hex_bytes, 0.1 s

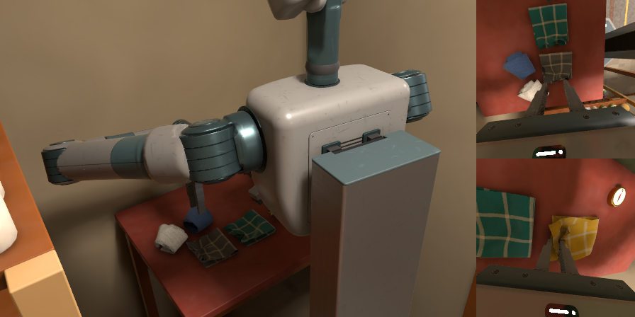R 89 950 1215, 33 94 10, 77 -33 54, 19. L -188 798 1083, 3 100 -5, 56 -6 -83, 40. Base. Camera 980, -4 50 86, 100 7 0

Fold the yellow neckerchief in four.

7F080C7AB84D7F5810D99800800800800800800AF4800800800
